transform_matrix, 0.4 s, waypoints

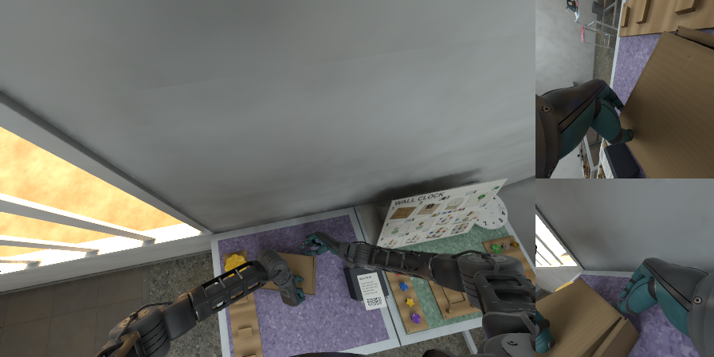R 251 -169 50, -15 79 -59, 98 18 -1, 3, tips 18 32 126, 16 56 125, 6 44 74, -10 40 66. L 123 -112 88, 0 -64 -77, 94 -26 21, 21, tips 12 -22 124, 15 -72 126, 6 -44 67, -10 -42 60. Base. Head -11 69. Camera 215 -11 989, 36 -7 -93, -20 -98 0
right matrix: -0.092 0.984 -0.150 0.251 0.581 0.176 0.795 -0.169 0.809 -0.014 -0.588 0.050; gripper: 0.003; thumb: 0.018 0.032 0.126; index: 0.016 0.056 0.125; middle: 0.006 0.044 0.074; ring: -0.010 0.040 0.066
left matrix: 0.329 0.944 -0.003 0.123 0.727 -0.256 -0.637 -0.112 -0.603 0.207 -0.771 0.088; gripper: 0.021; thumb: 0.012 -0.022 0.124; index: 0.015 -0.072 0.126; middle: 0.006 -0.044 0.067; ring: -0.010 -0.042 0.060
base: 0.000 0.000 0.000
head: -0.199 1.200

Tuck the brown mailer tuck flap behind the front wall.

right matrix: -0.092 0.985 -0.149 0.251 0.581 0.175 0.795 -0.169 0.809 -0.013 -0.588 0.050; gripper: 0.000; thumb: 0.015 0.036 0.125; middle: 0.006 0.044 0.075
left matrix: 0.247 0.964 -0.097 0.114 0.831 -0.262 -0.490 -0.110 -0.498 0.040 -0.866 0.072; gripper: 0.027; thumb: 0.013 -0.019 0.124; index: 0.015 -0.077 0.126; middle: 0.006 -0.044 0.068
